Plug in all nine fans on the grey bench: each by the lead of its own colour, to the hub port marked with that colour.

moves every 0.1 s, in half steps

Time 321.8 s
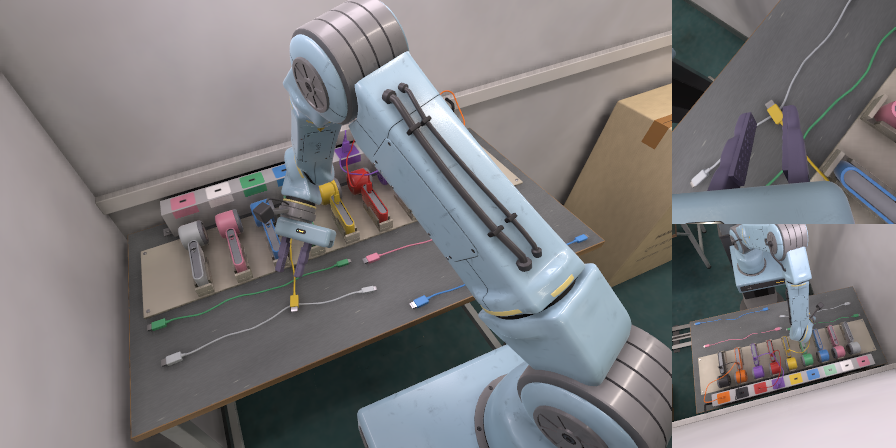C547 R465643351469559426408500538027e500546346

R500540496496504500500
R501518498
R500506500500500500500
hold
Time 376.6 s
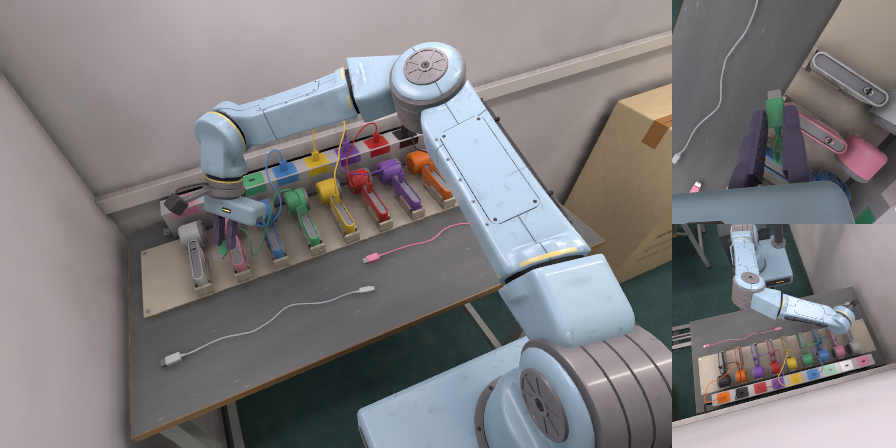C547 R438631363482590459408500540015e526568374

R501466571537472486500
R502472573538472488500
R501476572542470490500
R501482572543470493500
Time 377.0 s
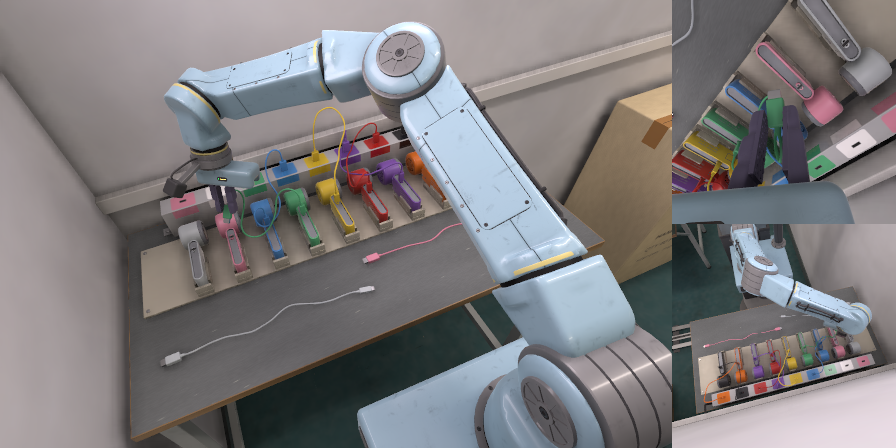C547 R439624378496599484402499519015e518559367

R502490573542470495500
R502496573543470497500e493488490
R502500573542470499500
R502504573540470503500
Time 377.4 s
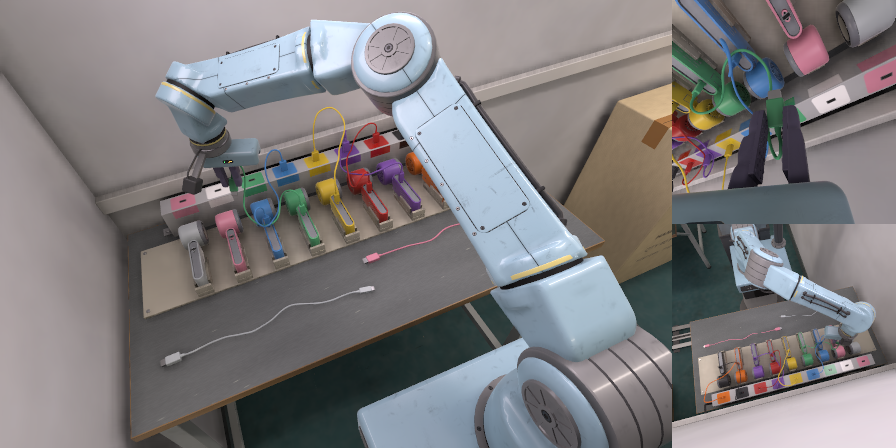C547 R439622394499599515400500496015e516555364

R503508571540470504500
R503510571541472507500
R503516571540472509500
R502522564535472509500e529510517
